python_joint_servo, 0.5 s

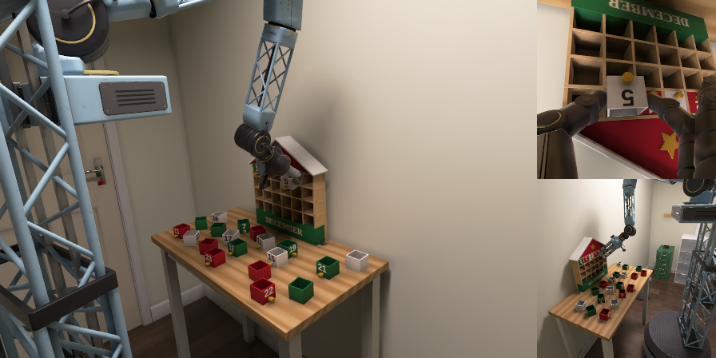R joints 32 67 18 127 -14 -56 -108, 681 -74 259, 76 8 -64, -3 100 9, 45, tips 0 -36 176, 30 103 173, 0 33 178, -30 94 176. Torso joints 859. Camera -294 -697 562, 78 57 -25, 57 -82 -7
arm.servo_j([0.553, 1.167, 0.308, 2.216, -0.242, -0.977, -1.886])
arm.gripper.move(0.045)
arm.move_thumb(0.000, -0.036, 0.176)
arm.move_index(0.030, 0.103, 0.173)
arm.move_middle(0.000, 0.033, 0.178)
arm.move_ring(-0.030, 0.094, 0.176)
torso.move(0.859)

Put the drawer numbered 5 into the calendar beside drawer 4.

arm.servo_j([0.513, 1.115, 0.319, 2.193, -0.110, -0.850, -1.853])
arm.gripper.move(0.030)
arm.move_thumb(0.000, -0.022, 0.173)
arm.move_index(0.030, 0.108, 0.170)
arm.move_middle(0.000, 0.014, 0.173)
arm.move_ring(-0.030, 0.095, 0.176)
